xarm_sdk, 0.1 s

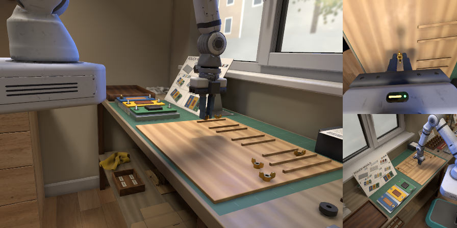R 485 -148 84, 0 0 -100, 96 -29 0, 15. Base. Camera -95 -633 270, 64 73 -24, 76 -65 5
arm.set_servo_cartesian([485.2, -148.0, 83.6, 180.0, 0.3, 72.9])
arm.set_gripper_position(114)
base.move(0.0, 0.0, 0.0)

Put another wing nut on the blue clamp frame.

arm.set_servo_cartesian([499.0, -105.5, 111.4, 180.0, 0.3, 70.7])
arm.set_gripper_position(0)
